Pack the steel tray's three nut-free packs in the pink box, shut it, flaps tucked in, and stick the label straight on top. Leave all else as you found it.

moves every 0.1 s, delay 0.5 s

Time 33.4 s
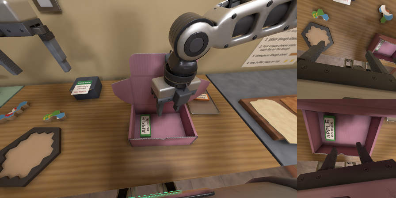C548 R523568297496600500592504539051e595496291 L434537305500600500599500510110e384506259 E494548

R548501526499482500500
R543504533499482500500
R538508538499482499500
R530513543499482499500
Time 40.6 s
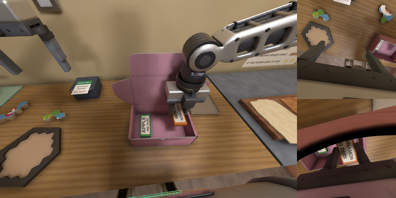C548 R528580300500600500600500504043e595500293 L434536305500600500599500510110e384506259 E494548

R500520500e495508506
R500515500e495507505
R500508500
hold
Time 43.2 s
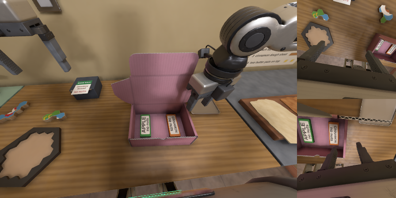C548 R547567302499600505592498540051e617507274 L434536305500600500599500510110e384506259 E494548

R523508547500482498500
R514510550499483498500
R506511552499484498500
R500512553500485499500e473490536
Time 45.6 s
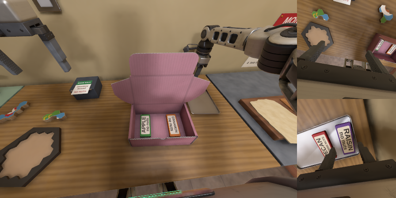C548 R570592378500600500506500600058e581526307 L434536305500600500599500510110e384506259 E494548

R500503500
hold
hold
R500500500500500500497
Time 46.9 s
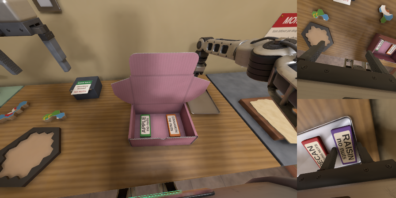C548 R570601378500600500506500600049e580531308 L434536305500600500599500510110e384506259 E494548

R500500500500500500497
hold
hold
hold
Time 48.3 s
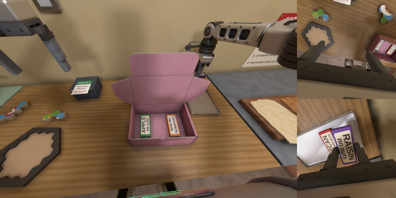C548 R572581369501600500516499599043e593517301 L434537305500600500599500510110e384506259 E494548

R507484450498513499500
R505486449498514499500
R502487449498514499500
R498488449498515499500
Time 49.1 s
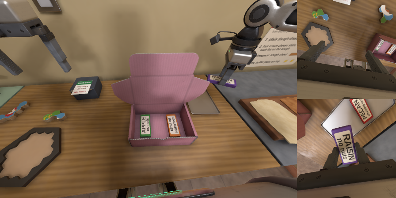C548 R578564327504600497550500587043e620512271 L434537305500600500599500510110e384506259 E494548

R461498466499518500500
R456501473499518501500
R452503479499517501500e477469525
R449505484500516501500e468464530
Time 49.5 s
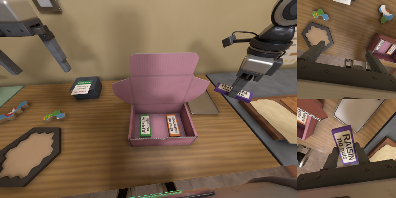C548 R572560306505600495570500571043e624514263 L434536305500600500599500510110e384506259 E494548

R447507491500516501500e461466534
R447510497500516501500e455472535
R448513504501515501500e451478534
R449515509502515501500e449484532
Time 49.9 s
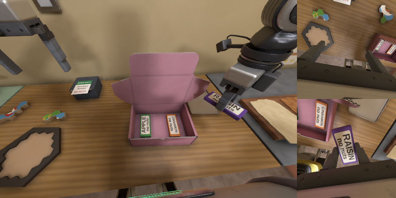C548 R553560294504600494586500550043e618505270 L434536305500600500599500510110e384506259 E494548

R452519515502515502500e450490529
R458523519503515502500
R472526515503513502500
R485526508502509501500
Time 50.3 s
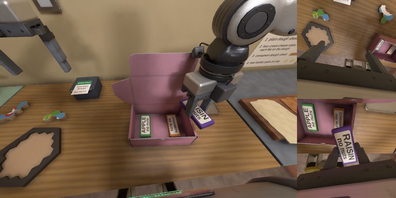C548 R531564292503600495596499529043e599492285 L434536305500600500599500510110e384505259 E494548

R494516504501505501500
R498506502
R499501500
hold
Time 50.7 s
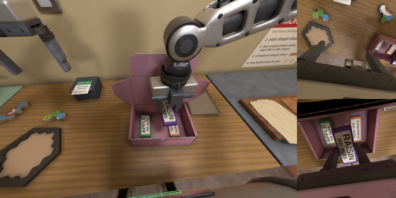C548 R515574298501600499600499508043e581490295 L434537305500600500599500510110e384506259 E494548

R500502500
R500513500
R501525500
R501532500
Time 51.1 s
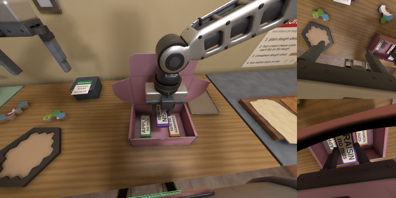C548 R513578299500600500600500503043e578492297 L434537305500600500599500510110e384506259 E494548

R500533500e488513510
R500530500e487511509
R500525500
R500519500
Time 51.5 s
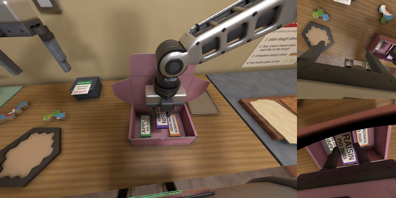C548 R513584299500600500600500504043e576494299 L434537305500600500599500510110e384506259 E494548

R500514500
R500508500
hold
hold
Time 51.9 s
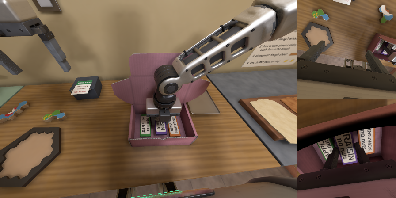C548 R513597299500600500600500504043e572500304 L434537305500600500599500510110e384506259 E494548

hold
R500500500500500500508
hold
hold
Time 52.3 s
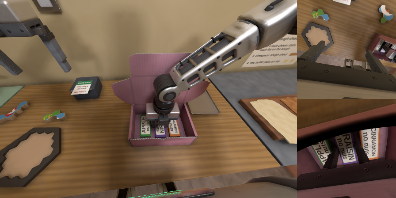C548 R513601299500600500600500504043e570502305 L434537305500600500599500510110e384506259 E494548

hold
R500492500
R500480500
R500467500
R500456500
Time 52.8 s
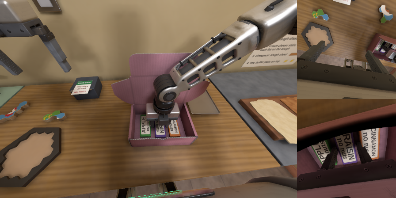C548 R513601299500600500600500504051e570502305 L434537305500600500599500510110e384506259 E494548

R500454500e514477483
R500459500
R500471500
R500487500
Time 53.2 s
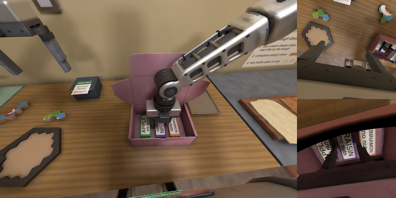C548 R513593299500600500600500504051e574498302 L434537305500600500599500510110e384506259 E494548

hold
hold
hold
hold
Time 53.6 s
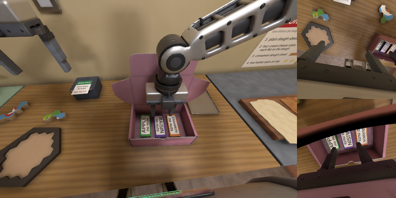C548 R513576299500600500600500504051e579490296 L434537305500600500599500510110e384506259 E494548

B496500499
B487500497
B473500495
B459500492
B449501490
R500499499 B443501489
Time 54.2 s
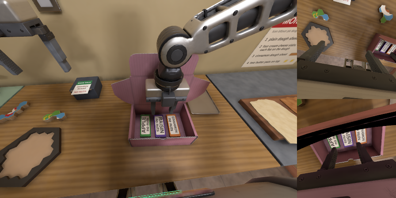C548 R513575299500600500600500504051e579490295 L434537305500600500599500510110e384506258 E494548

B440500489
B441500489
B447501489
B455501491
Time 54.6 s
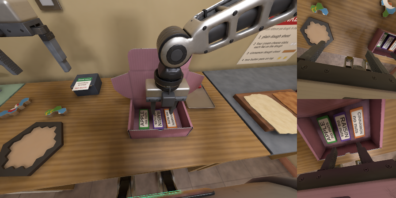C548 R513575299500600500600500504051e580490292 L434537305500600500599500510110e384506256 E494548

B466500493
B479500496
hold
hold
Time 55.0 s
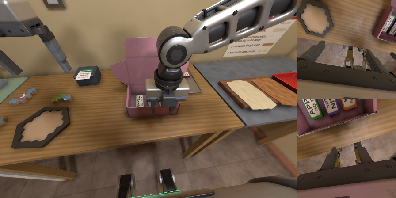C548 R513575299500600500600500504051e579490293 L434536305500600500599500510110e384506257 E494548

hold
hold
hold
hold
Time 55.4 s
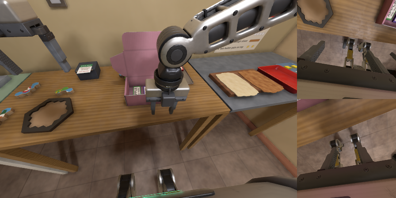C548 R513575299500600500600500504051e579490296 L434536305500600500599500510110e383506259 E494548

hold
Re503507503
Re508518508
Re510525511
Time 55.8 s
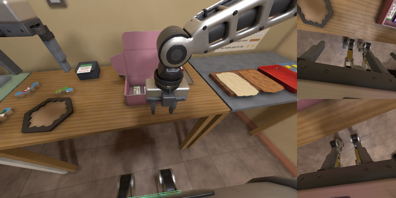C548 R513575299500600500600500504051e579490296 L434537305500600500599500510110e384506259 E494548

Re509527511
Re507528510
Re506527509
Re504519506
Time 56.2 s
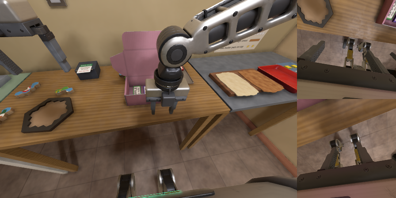C548 R513575299500600500600500504051e581494298 L434537305500600500599500510110e384506259 E494548

hold
hold
hold
R505494511501494501476 L501503510503505498460
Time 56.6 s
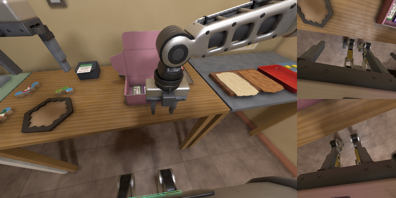C548 R513575299500600500600500504051e584506302 L434537305500600500599500510110e384506259 E494548

R510488522502488502500 L503507520506510495460
R513485529503485503500 L504509526507513494460
R515484531504483503500 L504509528508515493460
R515484532504483503500 L505509529509516493475
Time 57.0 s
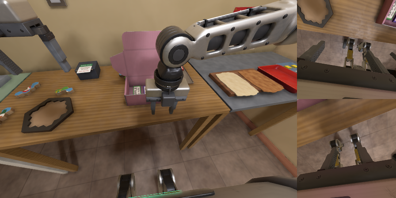C548 R513575299500600500600500504051e584508302 L434537305500600500599500510110e384506259 E494548

R514484533503483503500 L505508529509515493500
R514484533503482503500 L504508528509515493500
R514484533504482503500 L504508528509516493500
R514485532504482503500e508501495 L504508528509516493500e501507505
